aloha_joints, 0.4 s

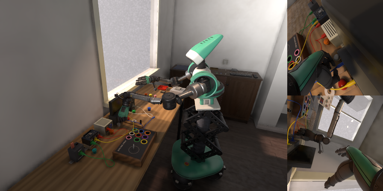R joints 57 25 -52 105 51 -17 -66, 587 106 277, 90 40 -14, -34 88 35, 96, tips 15 -12 123, 21 106 124, 4 106 125, -13 107 122, -28 104 102. L joints 81 42 -74 63 59 -85 100, 644 333 45, 1 -36 -93, -23 -91 34, 3, tips 17 -34 106, 18 -60 107, 6 -43 71, -10 -41 64, -21 -39 58. Torso joints 212. Base. Camera 240 1347 746, 21 -89 -41, -97 -22 0
[1.420, 0.728, -1.284, 1.103, 1.025, -1.481, 1.737, 0.03, 0.017, -0.034, 0.106, 0.018, -0.060, 0.107, 0.006, -0.043, 0.071, -0.010, -0.041, 0.064, -0.021, -0.039, 0.058, 0.989, 0.433, -0.903, 1.829, 0.894, -0.296, -1.144, 1.00, 0.015, -0.012, 0.123, 0.021, 0.106, 0.124, 0.004, 0.106, 0.125, -0.013, 0.107, 0.122, -0.028, 0.104, 0.102, 0.212, 0.000, 0.000, 0.000]

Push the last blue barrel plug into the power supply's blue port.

[1.441, 0.847, -1.243, 1.297, 1.051, -1.585, 1.773, 0.10, 0.017, -0.029, 0.106, 0.017, -0.065, 0.107, 0.006, -0.043, 0.074, -0.010, -0.041, 0.066, -0.021, -0.039, 0.059, 0.988, 0.433, -0.902, 1.831, 0.891, -0.298, -1.144, 1.00, 0.015, -0.012, 0.123, 0.021, 0.106, 0.124, 0.004, 0.106, 0.125, -0.013, 0.107, 0.122, -0.028, 0.104, 0.102, 0.212, -0.001, 0.000, 0.002]
